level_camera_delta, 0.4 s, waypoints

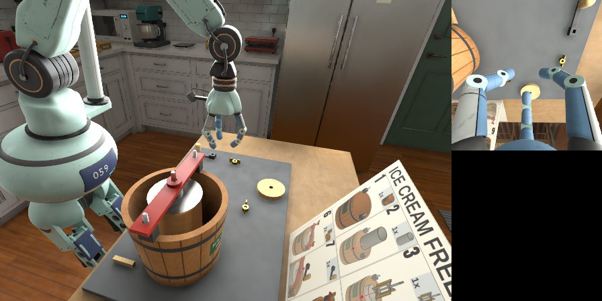R -2 329 583, -2 100 -1, 73 2 68, 48, tips 0 -32 147, 28 16 147, -28 16 147. Base. Camera 499, 1 53 85, 100 -2 0

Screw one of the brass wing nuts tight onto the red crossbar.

R538598607502443499499t500500500i500500500m500500500
